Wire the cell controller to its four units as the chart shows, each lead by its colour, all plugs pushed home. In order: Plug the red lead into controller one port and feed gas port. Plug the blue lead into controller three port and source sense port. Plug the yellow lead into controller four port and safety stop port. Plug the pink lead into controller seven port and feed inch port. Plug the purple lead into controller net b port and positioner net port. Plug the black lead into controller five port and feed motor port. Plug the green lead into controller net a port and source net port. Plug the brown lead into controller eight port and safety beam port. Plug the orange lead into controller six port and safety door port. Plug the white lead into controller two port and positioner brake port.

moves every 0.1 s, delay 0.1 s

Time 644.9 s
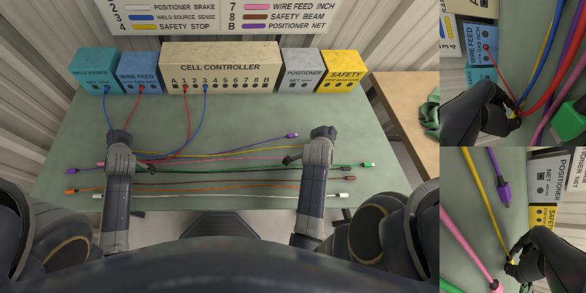C563 R599653330571570501500499600004t515535625i515563626m507544574r490540566l479539560e544629230 L403653328430571509488501401004t514467625i515439627m507457575r490460566l478461560e440626221 E500563

Rt501508497i502490496m500500499r500500499l500500499 Lt502483495i503517493m500500497r500500497l501500497
Rt502512495i503485494m500500497r500500497l501500497 Lt502483495i503518494m500500497
Rt502514495i503483494 Lm500500497r500500497l501500497
Ri502485495m500500497r500500497l501501497 Lm500500497r500500497
Rm500500497r500500497l500500497 Lm500500497l500500498
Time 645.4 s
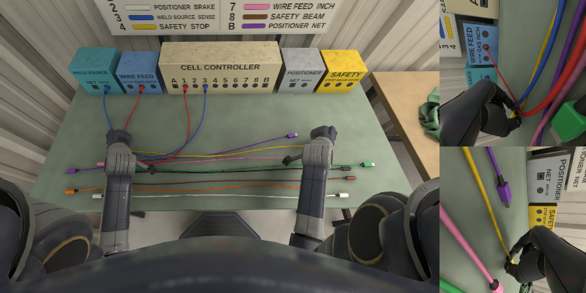C563 R599653330571570501500499600001t515537624i515561626m507544572r490540564l479539557e544629230 L403653328430571509488501401002t515465625i515441627m507456571r490460563l479461557e440626221 E500563

Rm500500497 Lt502484495m500500497r500500497l500500498
Rm500500497r500500497l500500498
Lm500500497r500499497l500499498
R500500498t501513496m500500497r499500497l500501498 L500500498
R498487498 L502488498m500500497r500499498l500499498
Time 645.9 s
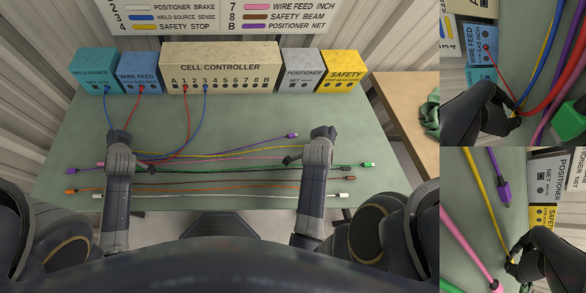C563 R599653330571570501500499600001t515537624i515561626m507544567r491540559l479540554e544629230 L403653328430571509488501401002t515465625i515441627m507456566r490460559l479460553e440626221 E500563

R496473496m500500497r500501498l500501498 L504474496500500500500
R495470483499497500500t501509497i502489497m500500497 L505470483501499501500t502486496i503516495m500499498r500499498l500499499
R495476467498493500500t501506498i501493498r500502499l500501499 L505476467500498501500t501490497i502512496m500499498l500499499e489486471
R496483454498492500500t501507498i501492498m499500500l500501500 L505483456500498502500i502511496m500499500r499498500l500499500
R497488449497491500500t501509497i502491497 L506489452501498502500t501489497i502513496
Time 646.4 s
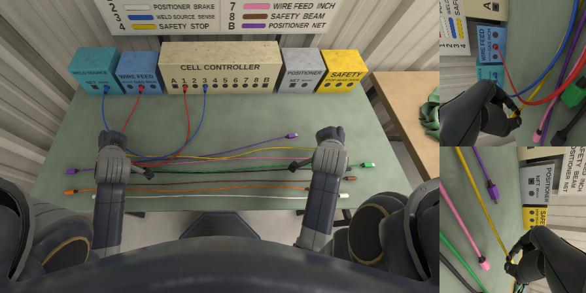C563 R596641319571571504493502600002t515536624i515561626m507545563r490542557l478541551e542627224 L406641318429570508489501401003t515466625i516441627m507455563r490458556l478458551e438623215 E500563

R499489453496488500500t501510497i502489497e482475459 L511490456500500502500t501487496i502514495r500499500
R501488464495485500500t501512496i502488496m500500499r500501499e495478466 L519489467499504502500t501486496i502516495m500500499
R505485485496484498500t501513496i502487496e512493485 L528487489499509502500t501484495i502517494l500500499
R508484506496483497500t501514495i502485495 L534485511499514502500t502483495i503518494
R509484521497483498500t501512496i501488496m500501499l500500499 L536485527498517502500t502485495i503516494r499499499
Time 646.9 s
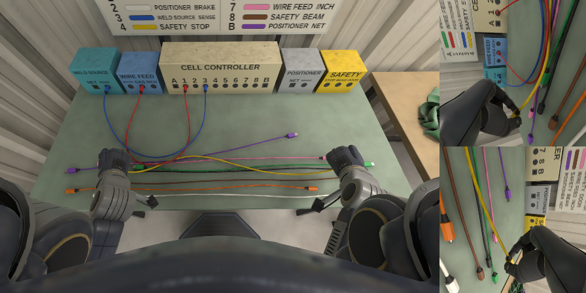C563 R597633303570570517467509594002t515536624i516561626m506544563r490543556l478542551e538616206 L416634303427567515480500402002t515466625i516441627m507455563r490457557l478458551e433606195 E500563

R508485529498484498500t501508498i501492498 L536485534498518502500t501490497i502512496
R508486532498486497500t501507498m500500501l501500500 L535486537498518502500t501491498i502511497m500500501r500500501l501500501
R508486532498487497500t501508497i502491497r500500501 L534487537499518501500t501490497
R508486532499487498500t501510497i501489497m500500501l500500501 L534488537499518501500t501488497i502512496
R509488532499486498500t501512496i501488496r499500500 L534488537499518501500t501487496i502514495r500500499
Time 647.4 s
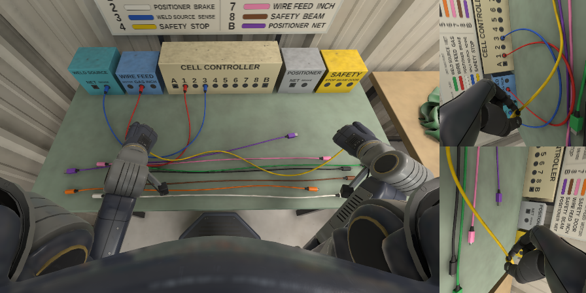C563 R601625320566567534442515580002t515536624i516561626m506545563r490543556l479542551e547629233 L436626322434565537448496414003t515466625i516441627m507455564r490457557l478458552e431621214 E500563

R509490533499485498500t501510497i501490497m500500499 L535490536499518501500t501485496i502515495m500500499
R509492533499485498500t501509497i501491497 L536493535499518502500t501484495i502516494l500500499
R509495533499485497500t501510497i502490497l501500499 L537495534498518502500t502482494i503517493
R509498532499485497500t501512496i502488496 L538498532498518501500
R509502531498484498500t501507498i501493498 L539501530498519501500t503483494
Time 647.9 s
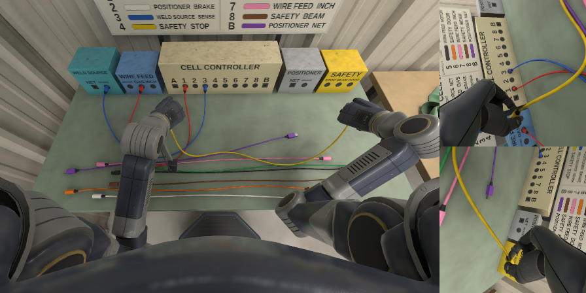C563 R606621339556565551423520560002t515536624i516561626m506545563r489543556l478542551e551629266 L457622343448565555423491437002t514466625i516441626m507455563r490457556l478458551e443631240 E500563

R508506531498484498500m500500501l500500501 L540505528498519501500i502518494
R508510532498484498500m500500502r500500501 L541509527497518501500
R508513532498483498500i501492498 L541511525497518502500
R508515531498483498500t500509497i501491497 L540513524497518502500
R507516531498484498500t501510497i502489497m500500499 L538515525497517501500
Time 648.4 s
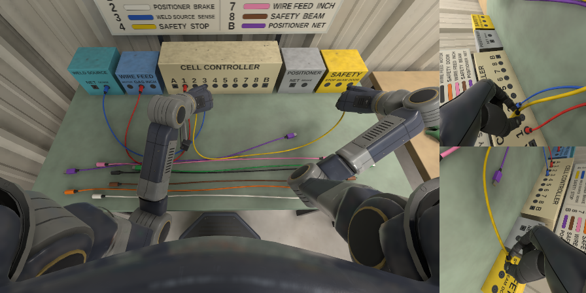C563 R610626358540566563408525532002t515536624i515561626m506545564r489543557l478542552e559622283 L480627359467567567406485469002t514465625i516441627m507455563r490457556l478458551e453630258 E500563

R506518531499484498500t501511496i502488496r500500499l501500499 L533518526498516501500
R505521531499484498500t501513496i502487496 L526521526498516501500
R502523530499486499500t501514495i502485495 L514524527498513500500
R500523528499489499500 L502524528499509500500
R499515526499494499500 L497517526500505500500
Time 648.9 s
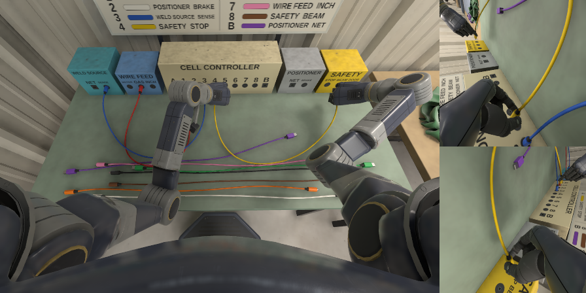C563 R613639376522568570404528503001t515536624i515561626m506545563r490543556l478542551e570612293 L495638375485569570402482496002t515465625i516441627m507455563r490457556l478458551e458626272 E500563

R498506522500498500500 L496508523
R498501512 L497502513e506494511
R499499503 L498500503500500499500t502486496i502516495
Rt501511497i502488496 Lt502487496i502515495
Rt500507498i501492498 Lt501491498i502511497
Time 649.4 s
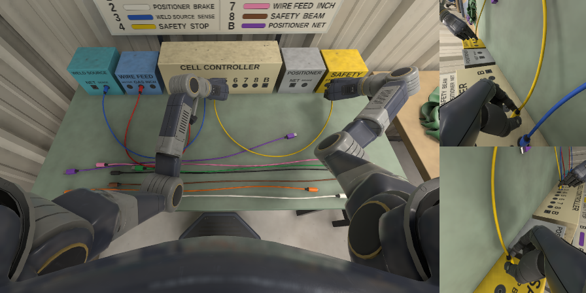C563 R612642384520568571404528500001t515536624i515561626m506545563r490543556l478542551e575606298 L495642383487570571402483499002t515465625i515441627m507455563r490457556l478458551e460623279 E500563

Rt500506498i501493498l500500501 Lm500500501r500500501l500500501
Rm500500501r500500501 Lm500501502
R498499499m500500502 Lr500501502l501501502
R498499499l501499501
hold
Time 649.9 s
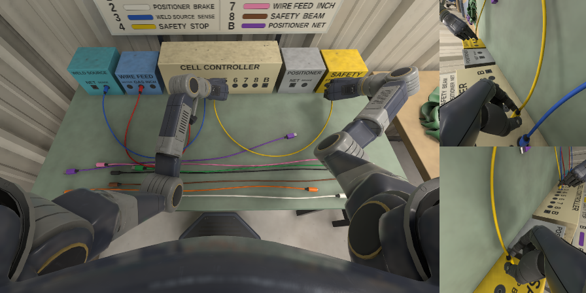C563 R612642384520568571404528500002t515535624i515561626m506544564r490543557l478542552e574606298 L495642383487570571402483499003t515466625i516441627m507456565r490458558l478459552e460623278 E500563

L498499499
hold
hold
hold
R499498501499499500500t501511497i502489497 L500499501498498500500t501486496i502514495
R500498503498498500500t501513496i502486496m500500499l500501500 L500498502495496500500t502484495i503517494r500499499l500499499
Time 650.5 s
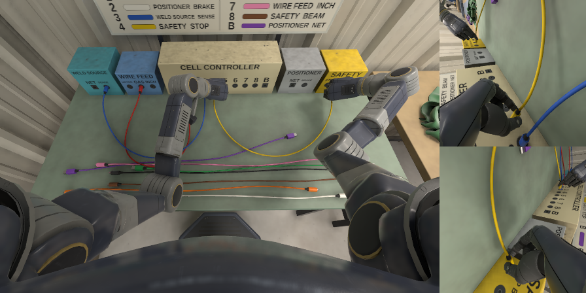C563 R612642384519568571404528499002t515536624i515561626m506545565r490543558l479541552e574606298 L494642383487570570402483499002t515466625i516441627m507456565r490458558l479459553e460623279 E500563

R500498503497498499500r500500499l500501499 L500498503494496500500t502483495m500499499r500499498
R500498503498498499500i502486495m500500498 L500498503495496500500
R499498502498498500500t501513496 L500498503495496500500m500499498l500500499
R499498502 L500499502496497500500
R499498502 L499499502
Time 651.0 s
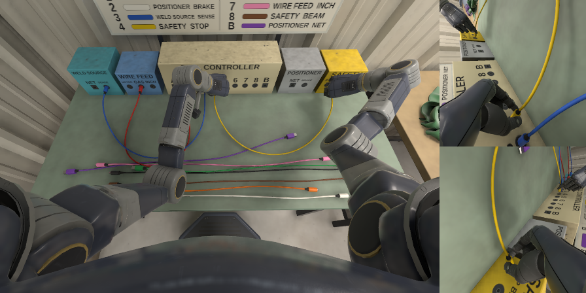C563 R612641386517571568404528494002t515536624i515560626m506545563r490543557l478542551e577602300 L495642385482577561402482493002t515465625i517441627m507455563r490457557l478458551e462620283 E500563

R499498502 L498499502
R499498503 L498499503
R499499503 L499499503
R499499503 L499499503
R499499504t500517494i503484494r500501499 L499499504
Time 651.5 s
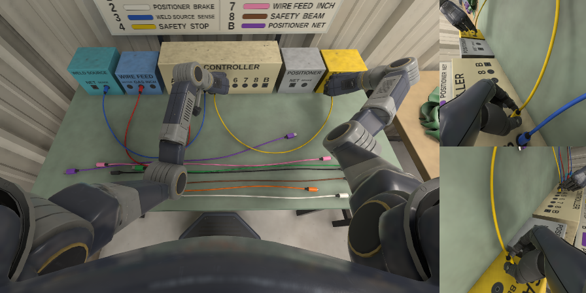C563 R613641388517571568404528495002t516536624i516560626m506545563r490543557l478542551e578600302 L495642387481577561402482493002t515465625i517441627m507455563r490457556l478458551e463618286 E500563

R499499505t500519493i503482493 L499500504t502482494i502518493
R499498506t501522491i504479491 L498500505t502479492i502521491
R498498506t501525490i504477490 L498499506t501476491i502524490
R498499507t501527488i504474488 L498499507t501474489i503526488
R498500508t501528488i503473488 L497499508t501472488i504529486
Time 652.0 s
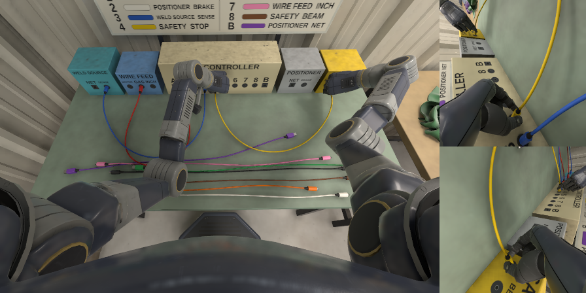C563 R613641390517571568404528494001t517536624i517560625m506545563r490543556l478542551e579598304 L495642389481577560402482493002t517465625i518441627m507455563r490457556l478458551e463617288 E500563

R498499509m500501500 L497499508t501470486i504532484
hold
hold
hold
hold
R499499502t500514495i502485495 L498500501500500500500t500484495i502517494
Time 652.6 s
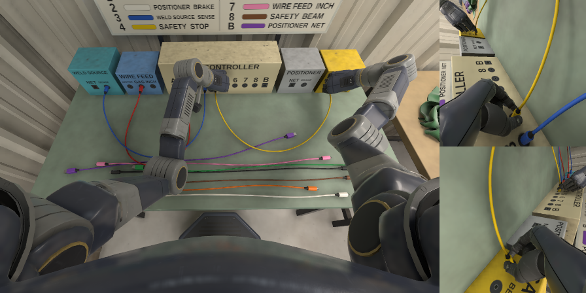C563 R612641391517572568404528494001t517537624i517560626m506545563r490543556l478542551e580596305 L495642390482578560402482493001t517465625i516442626m507455563r490457556l478458551e463617290 E500563

R499499499500500500500t499500500i500499500 L499500499t501500500i500501500
Rt500498500i500501500 Lt500502500i500499500
R499497499t500498500i499502500 L499497498t500502500i500498500
R499487491t500497500i500503500 L499487490t500503499i500497499
R499476480500502500500t499494500i499505500m500500502r500499502l500499501e489511496 L498477480500499500500t499507500i499493499m500500502r500501502l500501501
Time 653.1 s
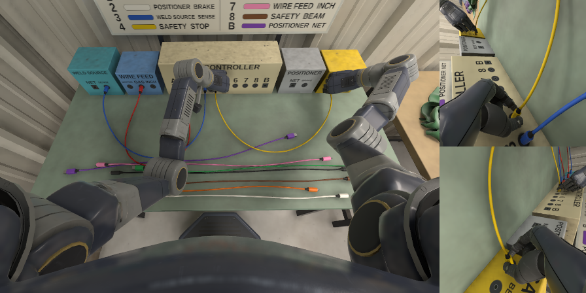C563 R613641390517572568404528494005t517535624i517563626m506545563r490543556l478542551e580597303 L495641389482578560402482493005t517467625i516439627m507455563r490457556l478458551e463617288 E500563

R499472472500507501500t499494500i499504499m500498507r500498506l500499504e483517493 L497473471500495500500t499505500m500503504r500502504l500501504
R497475469500513502500i499501499m500500506r500499504l500499503 L494475468500490500500i499496500m500501505l500501503
R494484471500516503500t499498500m500499506r500497504l501499506 L482484470500486500500t499500500i500500499m499501507r500503504l501501505
R490492475500517503500m500500505r500498504l501499504 L470492473500484499500r500501505l500500503
R488497477501518504500m500499504r500499505l501499504 L461497475500483498500i500501500m500500505l500500503
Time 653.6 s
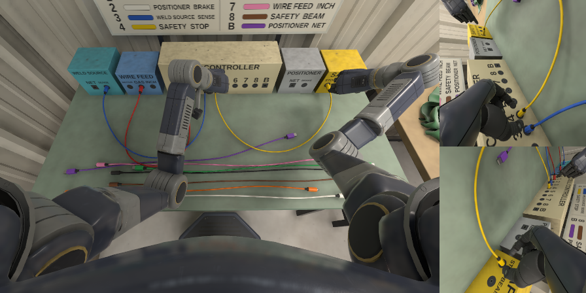C563 R612629377526572564404526511012t516528624i515567625m507544569r490541561l478540555e570608298 L491630375474577558404482480013t516473625i515433626m507456568r490460561l478460555e462622280 E500563

R487498478501518504500m500500502r500500502 L456499476500482498500m500500502r500499503l500500502
R486500479501518503500m500500501r500501502 L454500476501482498500m500500502l501501502
R486501479502517503500 L453500476501482498500m500500502
R486501480502517503500 L453501476501482498500r500500501
R487501481502517503500 L454501477502482498500
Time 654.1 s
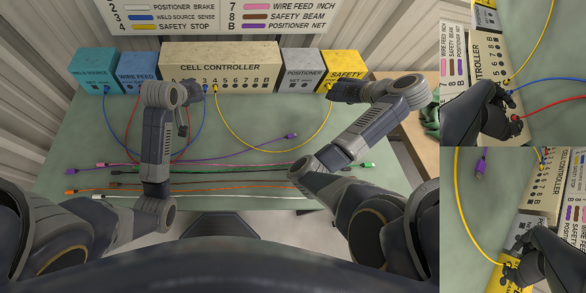C563 R606629364542573554412519543012t515528624i515566625m507544573r490540566l479539559e558620286 L467629361459578547415487449012t516472625i515433626m506457573r490460565l479461559e455628265 E500563

R487502480502517502500m500500501 L453502478502482498500
R487502480502516502500 L453502477502483498500
R487502479503516502500 L454502476502483499500
R488503478503517502500 L455503475502482499500
R489504476503517502500 L455504474503482500500
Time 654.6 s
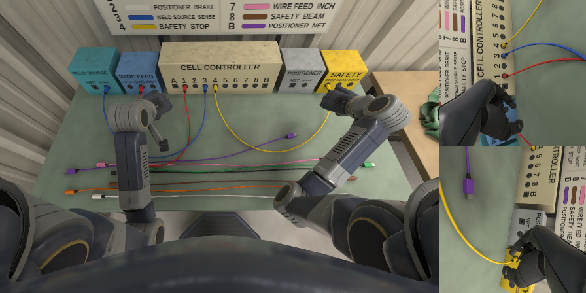C563 R599630353554573542430512570012t515528624i515566625m507543574r490541566l479539559e549628269 L441630349449578535436492423012t516472625i515434626m506457574r491460566l479461559e449631251 E500563

R490504475503517501500 L456504473503483501500
R491505473503517501500 L458505472503483501500
R492506470503518501500 L460506470503482501500
R494508466503518500500 L462508467502482503500
R495509464504517500500 L464509465502483504500e489489460
